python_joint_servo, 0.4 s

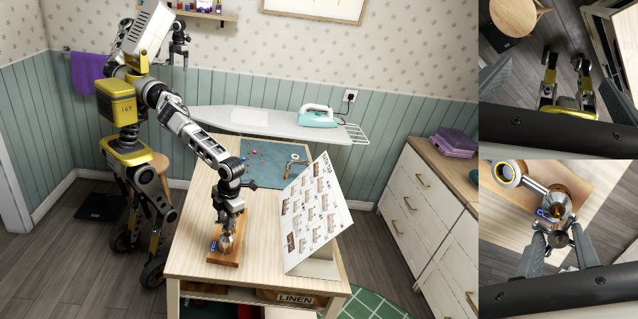R joints 65 129 -104 46 -55 78 -80, -119 -752 160, 0 0 -100, -16 -99 0, 33. L joints 133 38 -102 101 126 -98 63, 378 143 358, 0 0 -100, 0 -100 0, 110. Torso joints 443. Base. Camera -662 -1216 852, 66 53 -53, 68 -73 11
right.servo_j([1.137, 2.250, -1.818, 0.794, -0.954, 1.367, -1.389])
right.gripper.move(0.033)
left.servo_j([2.318, 0.655, -1.772, 1.768, 2.196, -1.718, 1.100])
left.gripper.move(0.110)
torso.move(0.443)
base.move(0.000, 0.000, 0.000)

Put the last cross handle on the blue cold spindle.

right.servo_j([1.154, 2.243, -1.837, 0.791, -0.958, 1.353, -1.389])
right.gripper.move(0.026)
